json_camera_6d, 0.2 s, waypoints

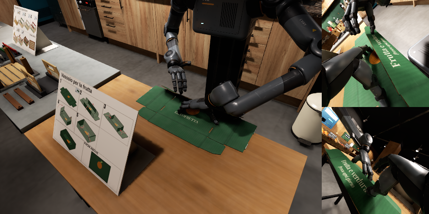R 99 -81 948, 11 99 -7, 0 -8 -100, 60, tips 18 9 123, 27 85 125, 6 85 125, -16 85 121. L 173 47 901, 7 76 65, 77 37 -51, 96, tips 17 37 106, 32 -129 106, 6 -132 107, -21 -131 104. Base. Camera 642, -7 -75 -66
{"right": {"position": [0.099, -0.081, 0.948], "rotation": [0.994, -0.113, 0.013, 0.004, -0.076, -0.997], "gripper": 0.060, "thumb": [0.018, 0.009, 0.123], "index": [0.027, 0.085, 0.125], "middle": [0.006, 0.085, 0.125], "ring": [-0.016, 0.085, 0.121]}, "left": {"position": [0.173, 0.047, 0.901], "rotation": [0.630, -0.539, 0.559, 0.774, 0.373, -0.512], "gripper": 0.096, "thumb": [0.017, 0.037, 0.106], "index": [0.032, -0.129, 0.106], "middle": [0.006, -0.132, 0.107], "ring": [-0.021, -0.131, 0.104]}, "base": [0.000, 0.000, 0.000]}

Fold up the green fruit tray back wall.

{"right": {"position": [0.095, -0.084, 0.943], "rotation": [0.996, -0.089, -0.007, -0.013, -0.062, -0.998], "gripper": 0.070, "thumb": [0.016, -0.001, 0.123], "index": [0.027, 0.085, 0.125], "middle": [0.006, 0.085, 0.125], "ring": [-0.016, 0.086, 0.121]}, "left": {"position": [0.178, 0.054, 0.906], "rotation": [0.635, -0.544, 0.548, 0.765, 0.345, -0.544], "gripper": 0.096, "thumb": [0.017, 0.038, 0.106], "index": [0.031, -0.130, 0.106], "middle": [0.006, -0.119, 0.114], "ring": [-0.021, -0.131, 0.103]}, "base": [0.000, 0.000, 0.000]}
